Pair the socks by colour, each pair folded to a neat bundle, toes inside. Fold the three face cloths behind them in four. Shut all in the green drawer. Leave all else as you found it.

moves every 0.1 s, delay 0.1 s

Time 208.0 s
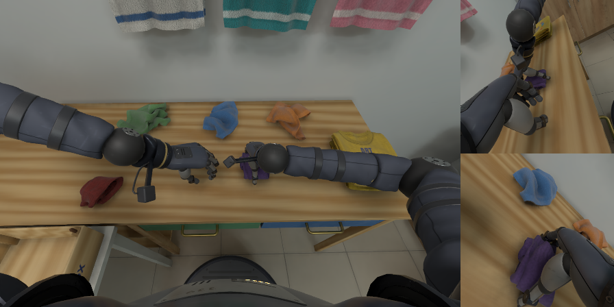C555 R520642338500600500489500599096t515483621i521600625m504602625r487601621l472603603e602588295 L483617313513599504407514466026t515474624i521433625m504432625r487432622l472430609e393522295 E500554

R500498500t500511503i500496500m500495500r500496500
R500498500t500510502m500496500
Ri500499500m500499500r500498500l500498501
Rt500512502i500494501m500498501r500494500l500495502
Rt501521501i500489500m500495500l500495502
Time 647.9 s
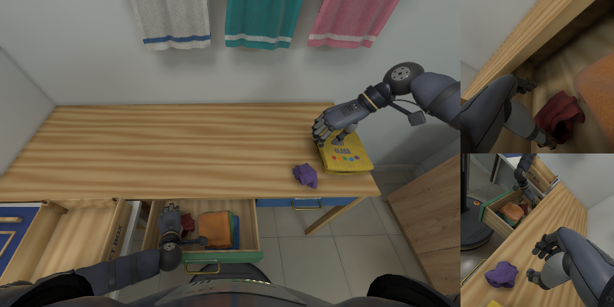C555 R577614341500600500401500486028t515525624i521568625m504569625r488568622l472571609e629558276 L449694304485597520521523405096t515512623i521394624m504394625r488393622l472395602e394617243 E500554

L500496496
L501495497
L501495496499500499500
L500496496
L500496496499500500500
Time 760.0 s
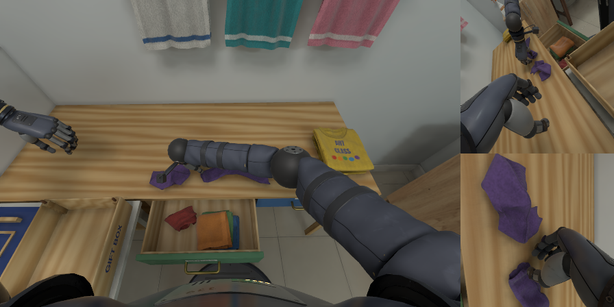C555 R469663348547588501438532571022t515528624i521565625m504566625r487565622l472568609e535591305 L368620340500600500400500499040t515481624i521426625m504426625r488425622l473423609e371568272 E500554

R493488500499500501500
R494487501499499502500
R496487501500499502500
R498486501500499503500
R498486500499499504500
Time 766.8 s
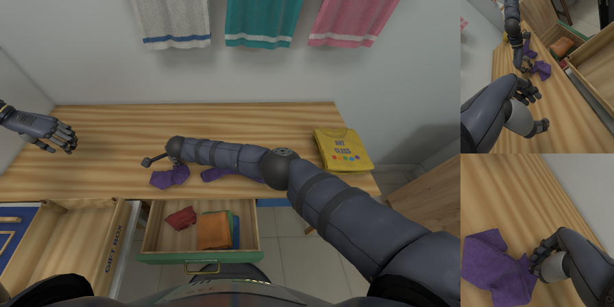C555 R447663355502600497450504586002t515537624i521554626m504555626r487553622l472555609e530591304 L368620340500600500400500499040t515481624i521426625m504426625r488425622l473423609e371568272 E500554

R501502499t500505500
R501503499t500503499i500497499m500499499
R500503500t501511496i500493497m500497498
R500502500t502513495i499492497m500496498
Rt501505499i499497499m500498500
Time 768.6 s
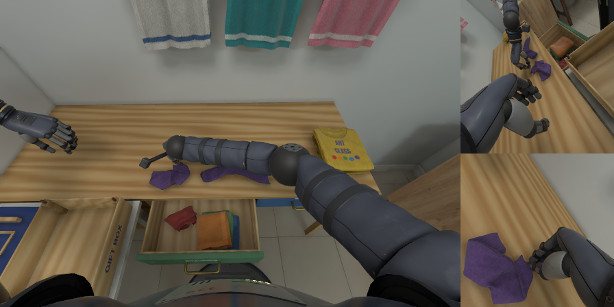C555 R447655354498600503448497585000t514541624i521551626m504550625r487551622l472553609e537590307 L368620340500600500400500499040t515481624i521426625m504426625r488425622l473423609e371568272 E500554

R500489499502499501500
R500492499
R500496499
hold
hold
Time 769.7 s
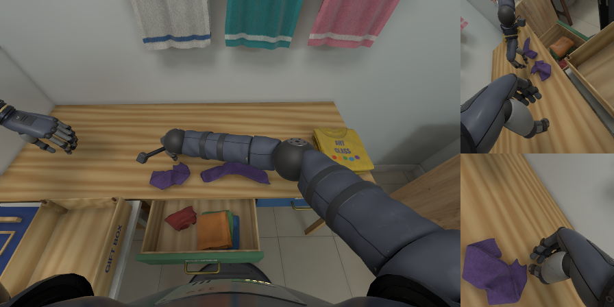C555 R447650355499600502447497585019t515529624i521563625m504563625r487565622l472566610e536587308 L368620340500600500400500499040t515481624i521426625m504426625r488425622l473423609e371568272 E500554

R499496504498501499500
R499496504498501498500
R499496504498501498500
R499497503
R499497502499500500500
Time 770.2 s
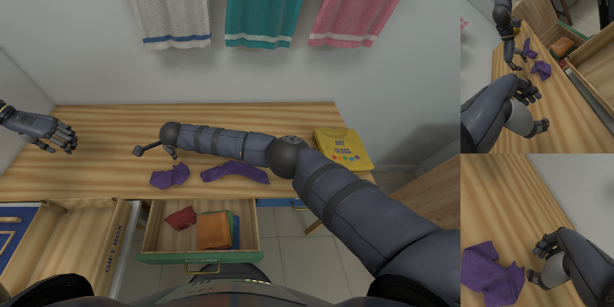C555 R446648357501600498449502586030t515524624i521569625m504569625r487570621l472571610e533585308 L368620340500600500400500499040t515481624i521426625m504426625r488425622l473423609e371568272 E500554

R499498502499500500500
hold
hold
hold
hold
R501505500e499501501 L500505500e500505500
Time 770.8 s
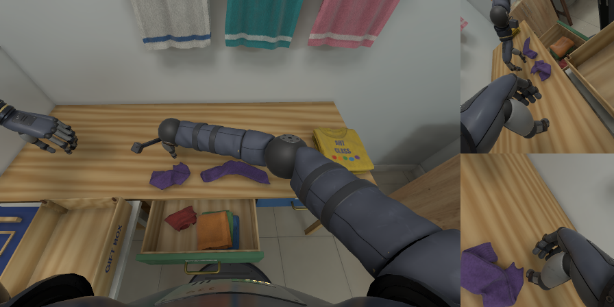C555 R446647357501600497449503586030t515524624i521569625m504569625r487570621l472571610e532585308 L368620340500600500400500499040t515481624i521426625m504426625r488425622l473423609e371568272 E500554

R501513500e499509501 L500513500e500513500
R500521500e499518500 L500521500e500519500
R500525500e498523499 L500525500e500522500
R500522500e499521499 L500522500e500521500
R500518500e499519500 L501519500e500519500
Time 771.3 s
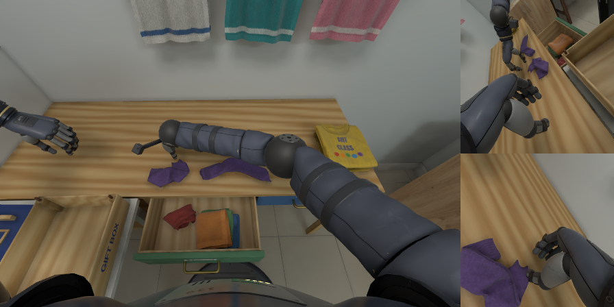C555 R446649357502600497449503586030t515524624i521569625m504569625r487570621l472571610e531586307 L368622340500600500400500499040t515481624i521426625m504426625r488425622l473423609e372570272 E500554

R500516500e500518501 L501516499e499518500
R501511500e501515502 L501510500e499515499
L500503500
hold
hold
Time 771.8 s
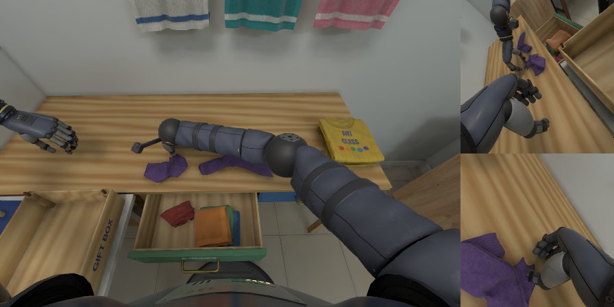C555 R446648357501600497449503586030t515524624i521569625m504569625r487570621l472571610e532584308 L368620340500600500400500499040t515481624i521426625m504426625r488425622l473423609e371568271 E500554

R500500499
hold
R500503500
R500507500
R501510499500501499500
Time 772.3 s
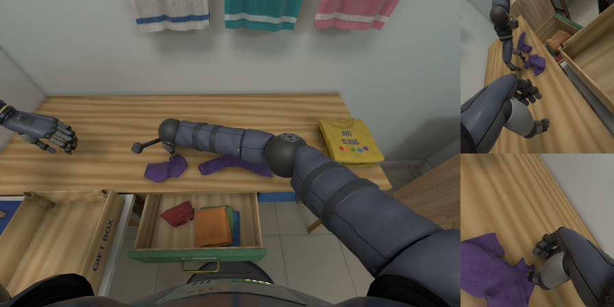C555 R446648357501600497449503586030t515524624i521569625m504569625r487570621l472571610e531585307 L368620340500600500400500499040t515481624i521426625m504426625r488425622l473423609e371568271 E500554

R501512499
R500509500
R500504500
hold
hold
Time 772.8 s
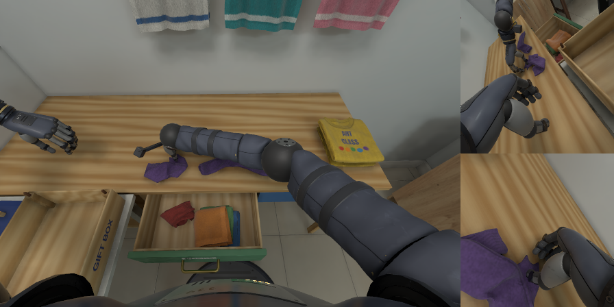C555 R446653357502600497450504586030t515524624i521569625m504569625r487570621l472571610e530586306 L368620340500600500400500499040t515481624i521426625m504426625r488425622l473423609e371568272 E500554

hold
R500501500
R500502500
R500503500
R500503500
R500503500
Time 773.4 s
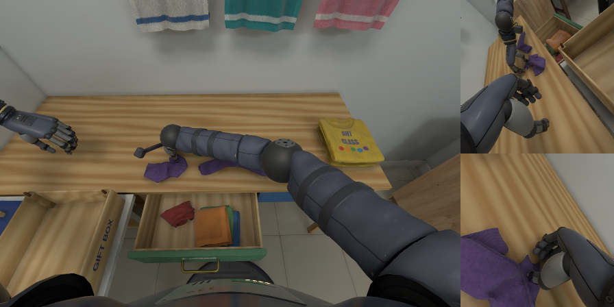C555 R446654357502600497450504586030t515524624i521569625m504569625r487570621l472571610e530587306 L368620340500600500400500499040t515481624i521426625m504426625r488425622l473423609e371568272 E500554

R501503499i500500501
Ri501500501
R501504500
hold
hold
Rt500500501
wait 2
R501504498t500506499i500495500m500496500r500495500l500495500
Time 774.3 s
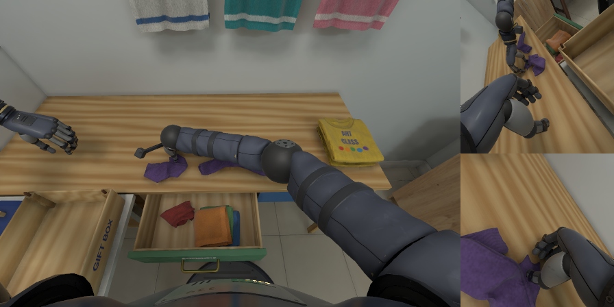C555 R446654358502600498450503586029t515524625i521569625m504569625r487570621l472571610e530587306 L368620340500600500400500499040t515481624i521426625m504426625r488425622l473423609e371568272 E500554

R501504497t500507499
R502503497t500506500i500494500m500496501r500495500l500495500
R503503496t500504500i500494499m500496500r500495500l500494500
R503503496t500503500i500494500m500495500r500495500l500494500
R503504497t500504500i500495500m500495500r500495500l500494500
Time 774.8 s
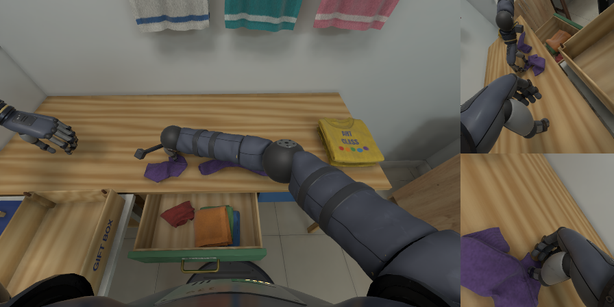C555 R446654356502600498450503586015t515533624i521563625m504563625r487563622l472563610e531587306 L368620340500600500400500499040t515481624i521426625m504426625r488425622l473423609e371568272 E500554

R503503497i500495500m500495500r500495500l500494500
R504504496t500503500i500493499m500495500r500495500l500494500
R503504497t500504500i500494500m500495500r500495500l500494500
R503504497i500495500m500495500r500495500l500494500
Rt500502501i500495500m500495500r501495500l501494499
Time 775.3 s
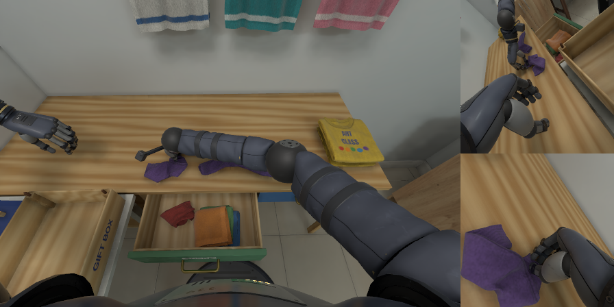C555 R447654355502600498450503586002t515539624i521556626m504555626r487555622l472554610e533588307 L368620340500600500400500499040t515481624i521426625m504426625r488425622l473423609e371568272 E500554

Rt500503500i500493499m500494500r501495500
Rt500504500i500493498m500494499r500495500
Rt500506500i500493498m500494499r500496500
Rt501507498i499494498m501497498
R502504500t502518493i498488496m501493497
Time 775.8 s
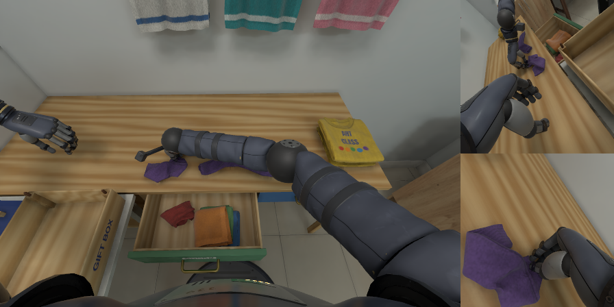C555 R447653355502600498450503586000t514540625i522553626m503551627r488547622l473549609e533588307 L368620340500600500400500499040t515481624i521426625m504426625r488425622l473423609e371568272 E500554

Rt504529486i497481492m502490494
Rt504532484i497480491m501488494
hold
hold
R501498500500500500500
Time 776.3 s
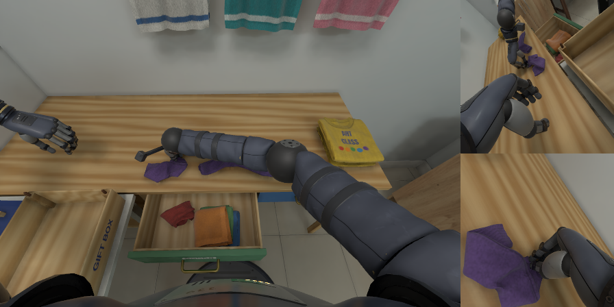C555 R447653355502600497450503586000t514542625i523551626m502549626r488547622l473549609e533588307 L368620340500600500400500499040t515481624i521426625m504426625r488425622l473423609e371568272 E500554

R501495500
R501490500501499501500
R501486499502499502500t504530485
R501483498502499502500
R500483498502499501500
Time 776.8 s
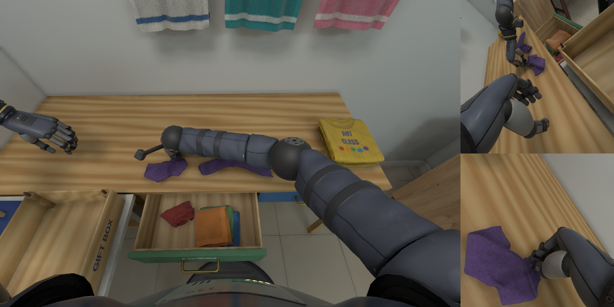C555 R447649354500600499449501586000t514542624i523551626m502549626r488547622l473549609e536586308 L368620340500600500400500499040t515481624i521426625m504426625r488425622l473423609e371568272 E500554

R500483499502499501500
R499484499502499501500
R500485499502499501500
R500486499501499501500
R500489499501499501500
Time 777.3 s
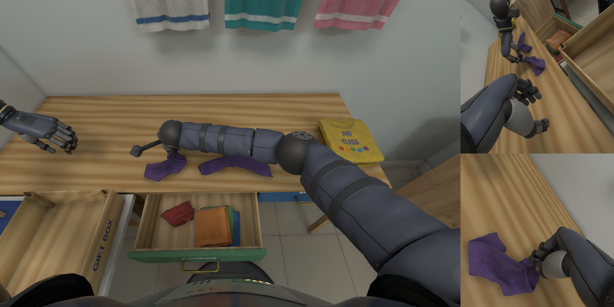C555 R447640354498600503447497585000t514542624i523551626m502549626r488547622l473549609e539584310 L368620340500600500400500499040t515481624i521426625m504426625r488425622l473423609e371568272 E500554

R500493499
R501497500
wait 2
R500500499
R500499499
R499493499501498501500e503494503
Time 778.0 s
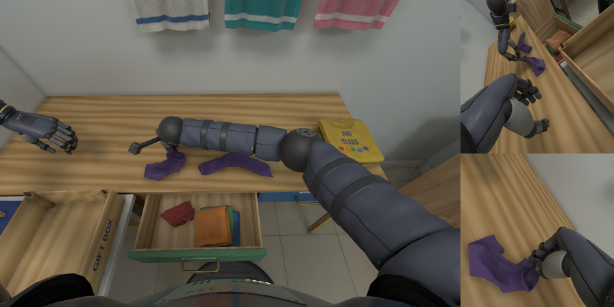C555 R447638353498600503447496584000t514542624i523551626m502549626r488547622l473549609e540583311 L368620340500600500400500499040t515481624i521426625m504426625r488425622l473423609e371568272 E500554

R499485498501495501500
R499478498501492501500
R498472497502490502500
R498470497502490502500
R498469497501490502500
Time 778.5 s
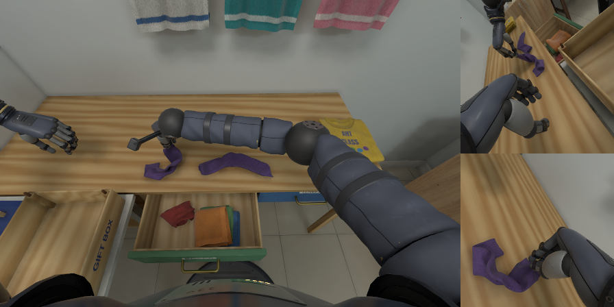C555 R446627352495600506437492577000t515542624i523551626m502549626r488547622l473549609e544578314 L368620340500600500400500499040t515481624i521426625m504426625r488425622l473423609e371568272 E500554

R498470497501490502500
R498470497502489502500e508477508
R498470496502489502500e508470509
R500470497501490502500e508474507
R500472497501490502500e507482504
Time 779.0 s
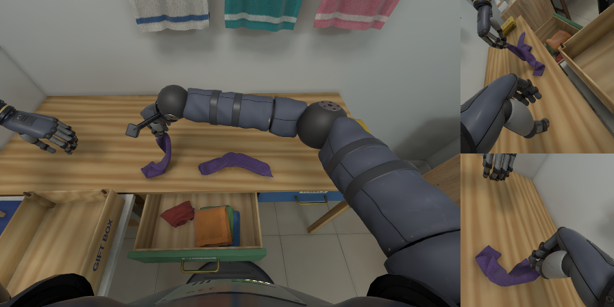C555 R445611351490599508423488563000t515542624i523551626m502549626r488547622l473549609e548566317 L368620340500600500400500499040t515481624i521426625m504426625r488425622l473423609e371568272 E500554

R501473497501489502500e509483503
R502474498501489501500e508481503
R503475498501489501500e507480503
R503476498501490502500e508485502
R504477498500490502500e508491501
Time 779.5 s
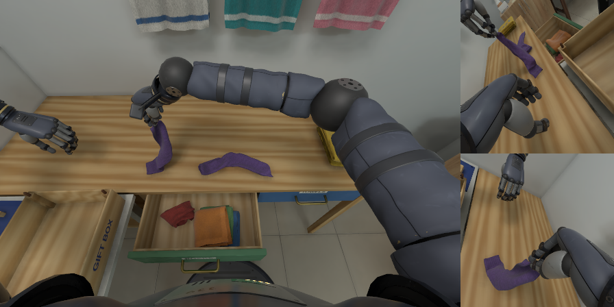C555 R445597349486599508413484547000t515542624i523551626m502549626r488547622l473549609e552557319 L368620340500600500400500499040t515481624i521426625m504426625r488425622l473423609e371568272 E500554

R505477498500489502500e506493501
R505478499500489501500
R505478499500490501500
R505478498500490502500
R507478498501489502500
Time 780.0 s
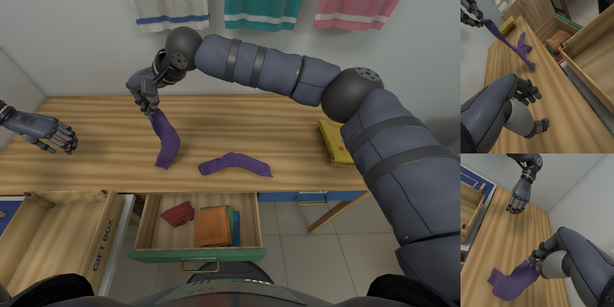C555 R447586348482598505406482529000t515542624i523551626m502549626r488547622l473549609e555554319 L368620340500600500400500499040t515481624i521426625m504426625r488425622l473423609e371568272 E500554

R510479498501489501500
R516480497500490501500
R522482497500491501500
R527487497500492501500
R529491497500493500500
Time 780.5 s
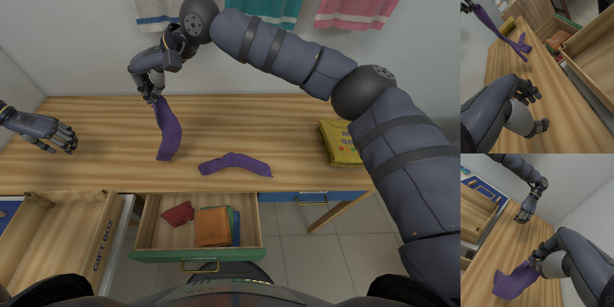C555 R455575347479598503403479511000t515543624i523551626m502549626r488547622l473549609e562554319 L368621340500600500400500499040t515481624i521426625m504426625r488425622l473423609e371568272 E500554

R528494497499495500500
R524496497499496500500
R519498497
R513498498500498499500
R507498499
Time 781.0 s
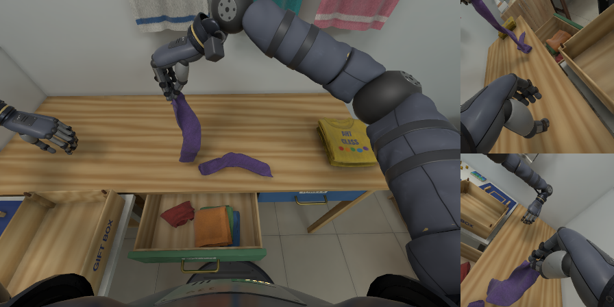C555 R468573345479598501402479504000t515543624i523551626m502549626r488547622l473549609e571556318 L368620340500600500400500499040t515481624i521426625m504426625r488425622l473423609e371568272 E500554

hold
hold
R500500500
hold
hold
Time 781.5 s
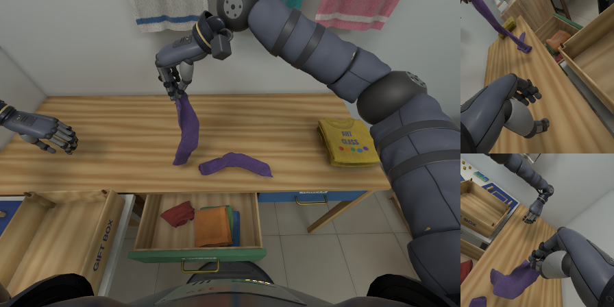C555 R469572345479598501402479503000t515543624i523551626m502549626r488547622l473549609e572555318 L368620340500600500400500499040t515481624i521426625m504426625r488425622l473423609e371568272 E500554

hold
hold
hold
hold
hold
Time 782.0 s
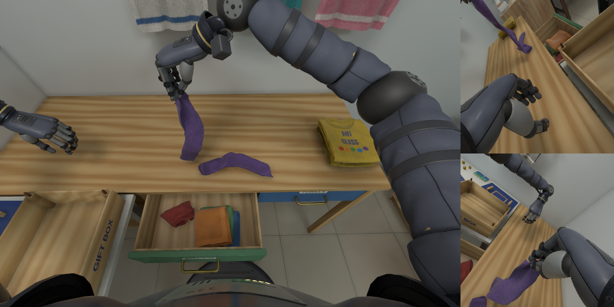C555 R469572345479598501402479503000t515543624i523551626m502549626r488547622l473549609e572555318 L368620340500600500400500499040t515481624i521426625m504426625r488425622l473423609e371568272 E500554

hold
hold
hold
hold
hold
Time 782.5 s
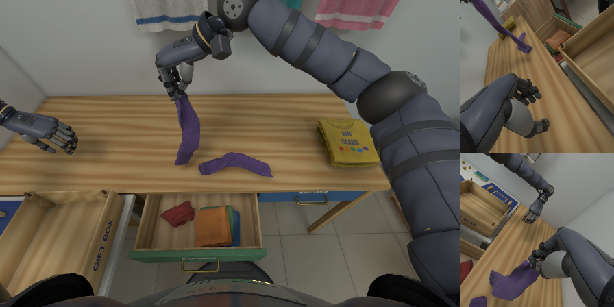C555 R469572345479598501402479503000t515543624i523551626m502549626r488547622l473549609e572555318 L368620340500600500400500499040t515481624i521426625m504426625r488425622l473423609e371568272 E500554

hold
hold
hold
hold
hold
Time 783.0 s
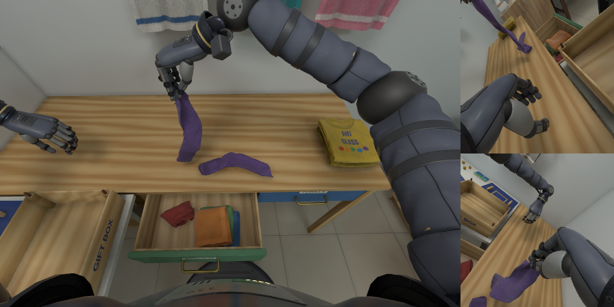C555 R469572345479598501402479503000t515543624i523551626m502549626r488547622l473549609e572555318 L368620340500600500400500499040t515481624i521426625m504426625r488425622l473423609e371568272 E500554

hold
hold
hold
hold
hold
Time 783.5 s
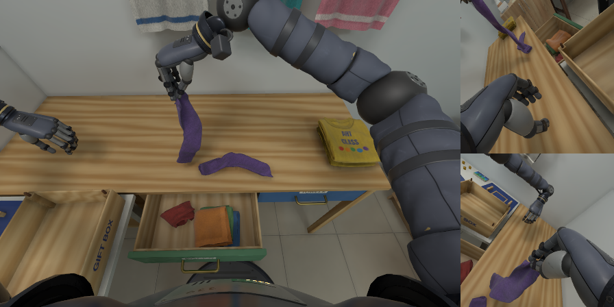C555 R469572345479598501402479503000t515543624i523551626m502549626r488547622l473549609e572555318 L368620340500600500400500499040t515481624i521426625m504426625r488425622l473423609e371568272 E500554

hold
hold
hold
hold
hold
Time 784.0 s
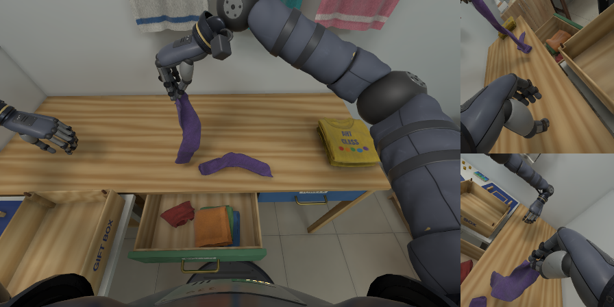C555 R469572345479598501402479503000t515543624i523551626m502549626r488547622l473549609e572555318 L368620340500600500400500499040t515481624i521426625m504426625r488425622l473423609e371568272 E500554

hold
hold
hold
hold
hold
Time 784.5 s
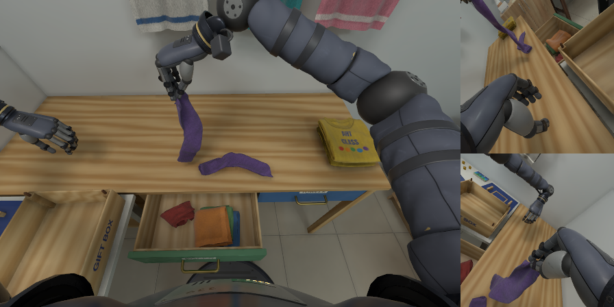C555 R469572345479598501402479503000t515543624i523551626m502549626r488547622l473549609e572555318 L368620340500600500400500499040t515481624i521426625m504426625r488425622l473423609e371568272 E500554

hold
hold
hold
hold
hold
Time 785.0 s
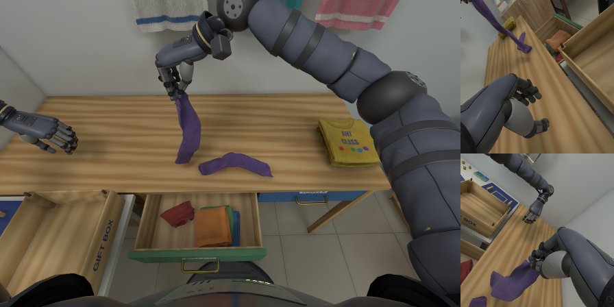C555 R469572345479598501402479503000t515543624i523551626m502549626r488547622l473549609e572555318 L368620340500600500400500499040t515481624i521426625m504426625r488425622l473423609e371568272 E500554

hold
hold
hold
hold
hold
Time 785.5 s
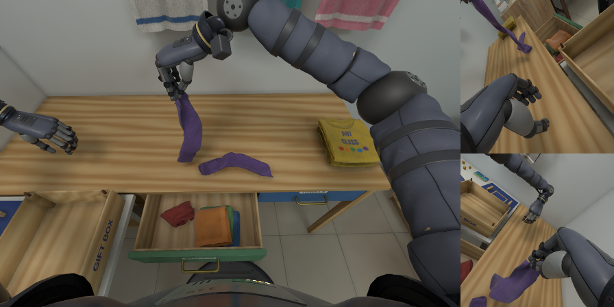C555 R469572345479598501402479503000t515543624i523551626m502549626r488547622l473549609e572555318 L368620340500600500400500499040t515481624i521426625m504426625r488425622l473423609e371568272 E500554

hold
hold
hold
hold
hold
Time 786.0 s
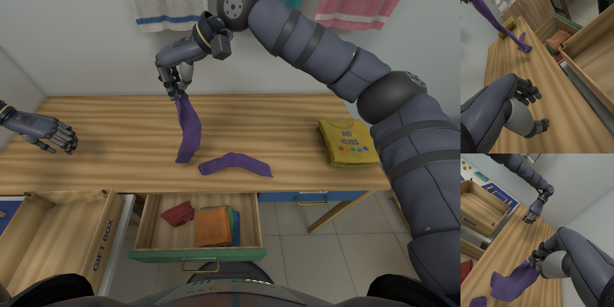C555 R469572345479598501402479503000t515543624i523551626m502549626r488547622l473549609e572555318 L368620340500600500400500499040t515481624i521426625m504426625r488425622l473423609e371568272 E500554

R501500500500499500500
R501500500500497500500
R501500501501495499500
R501500501501492498500
R501500501501490498500
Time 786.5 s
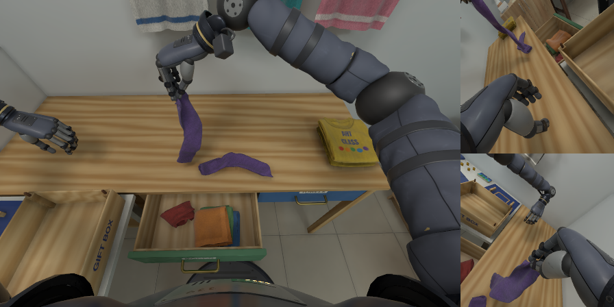C555 R469572345480598500402480498000t514543624i523551626m502549626r488547622l473549609e570556318 L368620340500600500400500499040t515481624i521426625m504426625r488425622l473423609e371568272 E500554

R501501501501489498500
R502501502501489498500
R502500501501489498500
R502500501502489497500
R501500501502489497500
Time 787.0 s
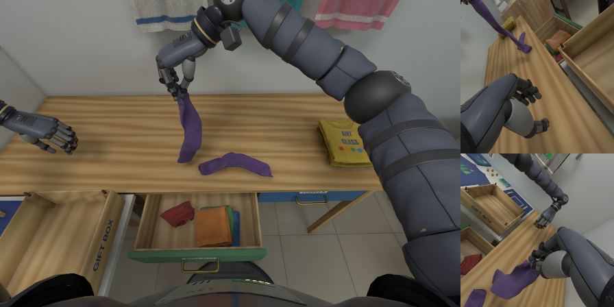C555 R470573346484599498404484478000t515543624i523551626m502549626r488547622l473549609e564555318 L368620340500600500400500499040t515481624i521426625m504426625r488425622l473423609e371568272 E500554

R501500502501489498500
R501501501501489498500
R502501501501489497500
R502500501501489497500
R502500502502489497500
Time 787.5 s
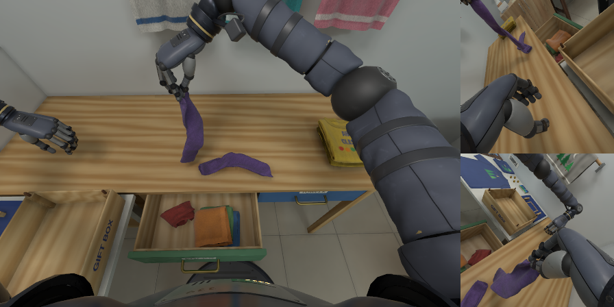C555 R471573347489599498410489458000t515543624i523551626m502549626r488547622l473549609e557553319 L368620340500600500400500499040t515481624i521426625m504426625r488425622l473423609e371568272 E500554

R502501501502489498500
R501501501501489498500
R502500501501489497500e487488499 Le500501500
R502500501501489497500e489483498
R502500501502489497500e488483498
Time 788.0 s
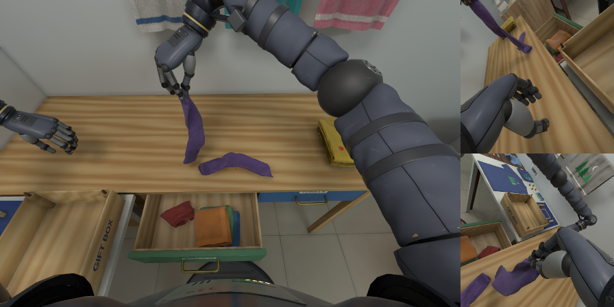C555 R472573347494600499420494440000t515544624i523551626m502549626r488547622l473549609e550548318 L368620340500600500400500499040t515481624i521426625m504426625r488425622l473423609e371568271 E500554

R501501501502489498500e487484498
R501501501501489498500
R502500501501489497500e483487496
R502501501501489497500e483486495
R502500501502490498500
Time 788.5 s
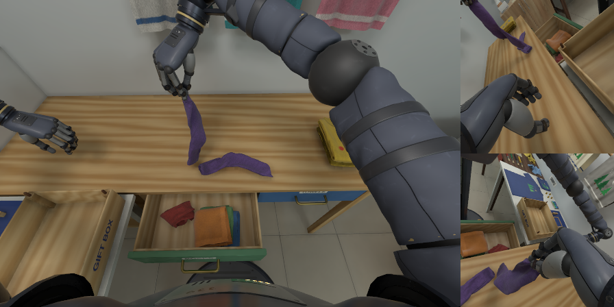C555 R473574348498600500434499425000t515544624i523551626m502549626r488547622l473549609e542541317 L368620340500600500400500499040t515481624i521426625m504426625r488425622l473423609e371569271 E500554

R501500501502490498500
R502500501501491498500
R501500501501493498500
R501500501501495498500
hold
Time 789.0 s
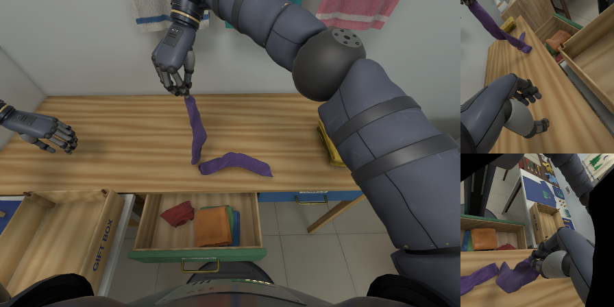C555 R474574349501600503446503416000t515544624i523551626m502549626r488547622l473549609e535539315 L368620340500600500400500499040t515481624i521426625m504426625r488425622l473423609e371568271 E500554

hold
hold
hold
hold
hold
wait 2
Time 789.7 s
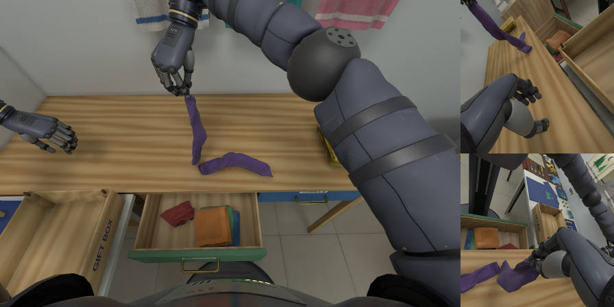C555 R474574349502600503447504415000t515544624i523551626m502549626r488547622l473549609e534539315 L368620340500600500400500499040t515481624i521426625m504426625r488425622l473423609e371568272 E500554

hold
R500504499
R499509498
R499514498e504505503
R499517499500499501500e506506502
R503517499
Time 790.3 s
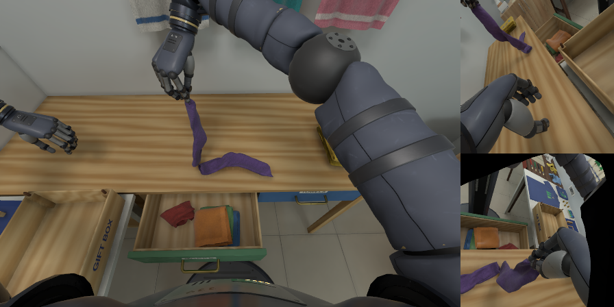C555 R473578349502600503447504415000t515544624i523551626m502549626r488547622l473549609e536541316 L368620340500600500400500499040t515481624i521426625m504426625r488425622l473423609e371568272 E500554

R508516499
R511514500
R513514500
R513513501499501500500
R513513501
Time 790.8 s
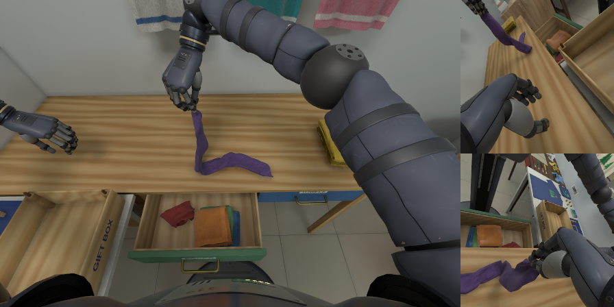C555 R478587348501600503448503415000t515544624i523551626m502549626r488547622l473549609e544546318 L368620340500600500400500499040t515481624i521426625m504426625r488425622l473423609e371568272 E500554

R513513500 L500500500
R513513500
R513513501500501500500
R513513501
R513513500499501501500e515506502
